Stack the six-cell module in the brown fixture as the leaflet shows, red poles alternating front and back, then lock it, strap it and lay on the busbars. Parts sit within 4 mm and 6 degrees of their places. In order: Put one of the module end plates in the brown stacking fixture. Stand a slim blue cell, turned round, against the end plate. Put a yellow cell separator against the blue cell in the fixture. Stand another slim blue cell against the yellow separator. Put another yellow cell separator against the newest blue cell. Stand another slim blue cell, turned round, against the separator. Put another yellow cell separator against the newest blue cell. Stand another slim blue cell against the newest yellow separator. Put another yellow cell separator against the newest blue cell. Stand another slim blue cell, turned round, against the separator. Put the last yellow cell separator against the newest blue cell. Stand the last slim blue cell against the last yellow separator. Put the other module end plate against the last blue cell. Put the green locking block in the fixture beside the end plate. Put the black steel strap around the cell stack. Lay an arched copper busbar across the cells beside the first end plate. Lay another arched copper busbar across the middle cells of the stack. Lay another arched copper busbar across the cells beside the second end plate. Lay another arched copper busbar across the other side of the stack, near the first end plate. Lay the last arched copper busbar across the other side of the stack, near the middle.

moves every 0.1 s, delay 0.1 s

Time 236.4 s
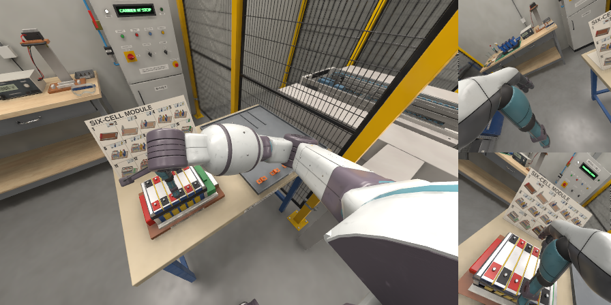C546 R444614329499600500445499584109t522477648i524639649m508574624e561599347 L342571247500600500574500433119t521513652i530370654m506370654e377495116 E472546

Rt500507502m501491484
Ri500498501m501497494
hold
Rt500499500
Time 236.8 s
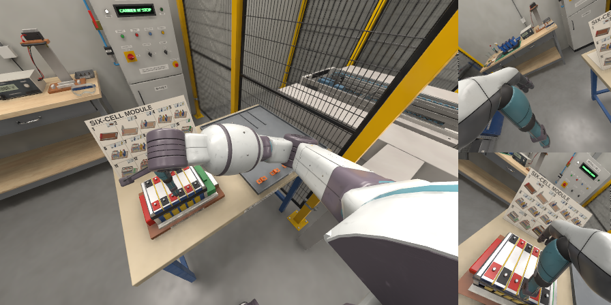C546 R444614329499600500445499584085t521487652i522630653m508555595e561599347 L342571247500600500574500433119t521513652i530370654m506370654e377495116 E472546

B494498500
B481494500
B465488500
B452484499
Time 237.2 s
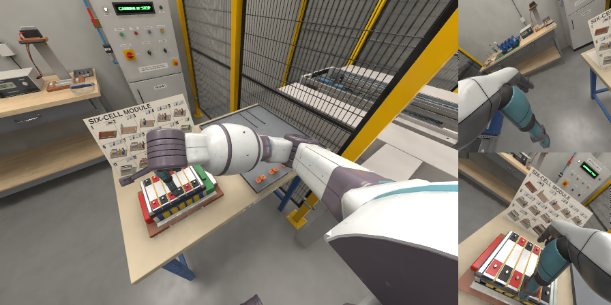C547 R445615328500600500445500584086t522486652i522630653m508554593e562598346 L343572247501600500574499433119t521513652i530370654m506370654e378495116 E472546

B445481499
B444481499
B451483500
B463488500
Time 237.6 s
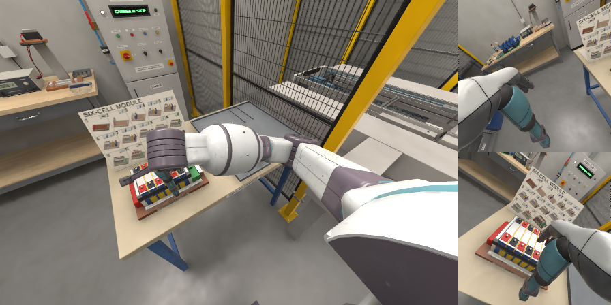C546 R444614329499600501445499584086t522486652i522630653m508554593e558599350 L342571247500600501574501433119t521514652i530370654m506370654e374495119 E472546

B479493500
hold
hold
hold
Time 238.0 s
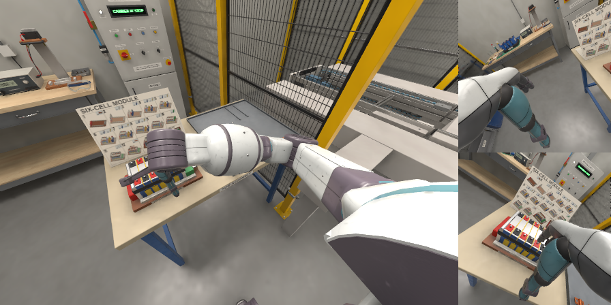C546 R444614329499600501445499584086t522486652i522630653m508554593e561599347 L342571247500600501574501433119t521514652i530370654m506370654e377495117 E472546

hold
hold
hold
hold
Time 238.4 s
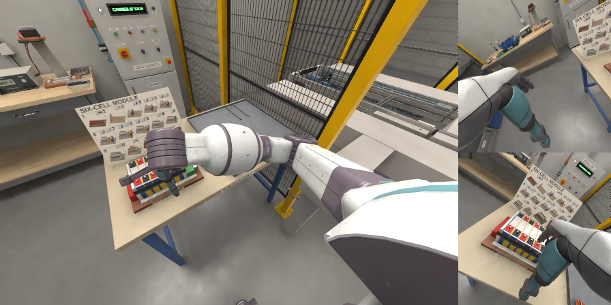C546 R444614329499600500445499584086t522486652i522630653m508554593e561599347 L342571247500600500574500433119t521514652i530370654m506370654e377495116 E472546

hold
hold
hold
R505498502t500507502i500498501
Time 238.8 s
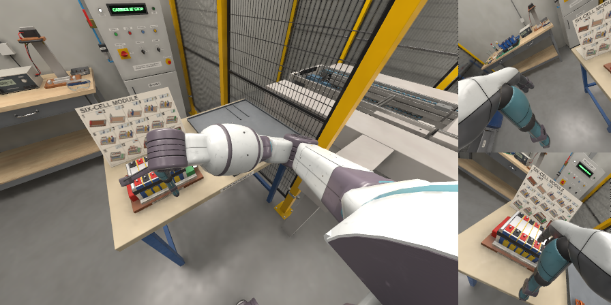C546 R444614328499600500445499584086t522486652i522630653m508554593e561599346 L342571247500600500574500433119t521514652i530370654m506370654e378495116 E472546

R510497506t500511502i500495502
R520498513t500513501i500492502
R529500520t500512500i500491501
R538505526t499510500i499491500e554489495
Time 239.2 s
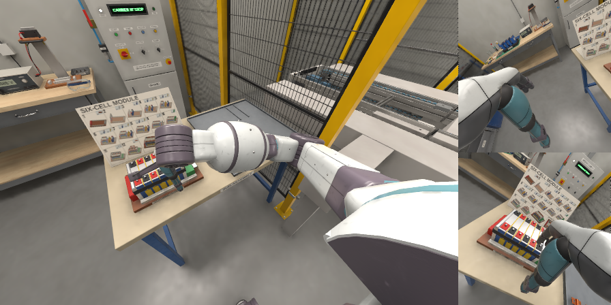C546 R450614332499600500445499584069t522499654i522622655m508554593e566598347 L342571247500600501574500433119t521514652i530370654m506370654e378495116 E472546

R544510530501500500500t499510500i499491500e563486491
R547516532t500509499i500490500e567485486
R546518531t500509494i500490500e566485482
R544521530t502511486i500490494e561484480
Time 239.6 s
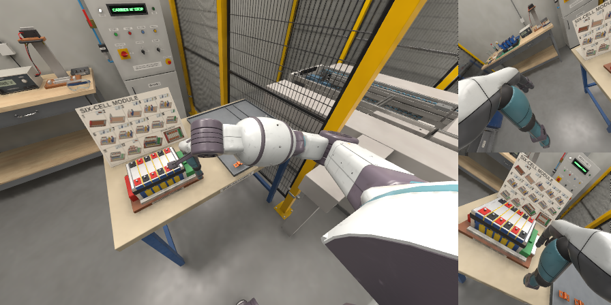C546 R467618344499600501445499584050t522511653i521609655m508554593e589593343 L342571247500600501574500433119t521514652i530370654m506370654e377495116 E472546

R541520528t502510483i501490488e555483480
R538519526t502506487i503491484e548483480
R535517524501501500500t501506493i503492487e541483482
R532517523t500507497i502491492e536483483
